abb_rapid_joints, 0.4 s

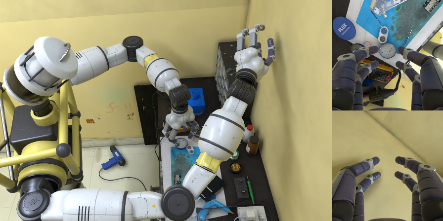R joints 87 14 -57 65 96 -25 -58, 1035 104 671, 57 82 9, -53 28 80, 51, tips 29 -39 235, 29 38 234, -29 38 234, -29 -38 234. L joints 87 25 -88 99 -92 91 -84, 661 94 86, 0 0 -100, -93 -37 0, 61, tips 29 44 235, 29 -43 234, -29 -44 234, -29 43 234. Torso joints 581. Camera 437 -926 1488, 10 66 -75, 98 -21 -6
T_ROB_R: MoveAbsJ [87.2,13.8,-56.7,64.6,96.0,-24.6,-57.5], vmax, fine, tool0;
T_ROB_R: g_MoveTo 51.2;
T_ROB_R: Set_thumb [29.5,-38.5,234.8];
T_ROB_R: Set_index [29.5,38.2,234.5];
T_ROB_R: Set_middle [-29.5,38.2,234.5];
T_ROB_R: Set_ring [-29.5,-38.2,234.4];
T_ROB_L: MoveAbsJ [87.0,24.8,-87.9,99.0,-92.5,91.4,-84.2], vmax, fine, tool0;
T_ROB_L: g_MoveTo 61.3;
T_ROB_L: Set_thumb [29.5,43.9,234.6];
T_ROB_L: Set_index [29.5,-43.0,234.3];
T_ROB_L: Set_middle [-29.5,-43.8,234.3];
T_ROB_L: Set_ring [-29.5,43.1,234.4];
Set_torso [580.7];

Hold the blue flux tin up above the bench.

T_ROB_R: MoveAbsJ [87.2,13.8,-56.7,64.6,96.1,-24.7,-57.6], vmax, fine, tool0;
T_ROB_R: g_MoveTo 51.9;
T_ROB_R: Set_thumb [29.5,-39.3,234.6];
T_ROB_R: Set_index [29.5,38.6,234.6];
T_ROB_R: Set_middle [-29.5,38.7,234.6];
T_ROB_R: Set_ring [-29.5,-38.6,234.5];
T_ROB_L: MoveAbsJ [85.7,25.5,-87.8,98.8,-92.9,90.0,-85.0], vmax, fine, tool0;
T_ROB_L: Set_thumb [29.5,43.6,234.0];
T_ROB_L: Set_index [29.5,-44.3,234.4];
T_ROB_L: Set_middle [-29.5,-44.3,234.4];
T_ROB_L: Set_ring [-29.5,43.5,234.5];
